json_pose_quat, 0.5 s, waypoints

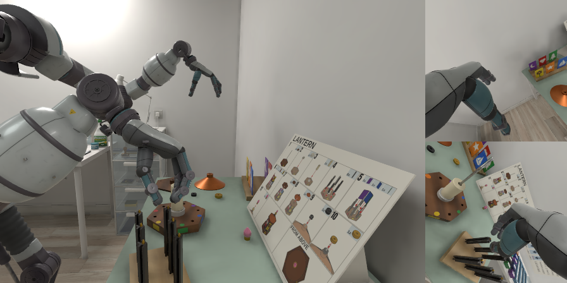R 594 -252 164, 16 -45 -88, 94 33 0, 17, tips 22 39 153, 34 77 155, 9 77 155. L 701 502 398, 0 0 -100, -100 0 0, 119, tips 21 14 152, 30 -130 154, 6 -130 154. Base. Camera 657 -726 371, 7 98 -18, 100 -7 2
{"right": {"position": [0.594, -0.252, 0.164], "rotation": [0.200, 0.560, 0.792, -0.141], "gripper": 0.017, "thumb": [0.022, 0.039, 0.153], "index": [0.034, 0.077, 0.155], "middle": [0.009, 0.077, 0.155]}, "left": {"position": [0.701, 0.502, 0.398], "rotation": [0.001, -0.707, 0.707, 0.000], "gripper": 0.119, "thumb": [0.021, 0.014, 0.152], "index": [0.030, -0.130, 0.154], "middle": [0.006, -0.130, 0.154]}, "base": [0.000, 0.000, 0.000]}

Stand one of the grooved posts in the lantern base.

{"right": {"position": [0.594, -0.252, 0.122], "rotation": [0.199, 0.557, 0.794, -0.142], "gripper": 0.018, "index": [0.034, 0.077, 0.154], "middle": [0.009, 0.077, 0.154]}}
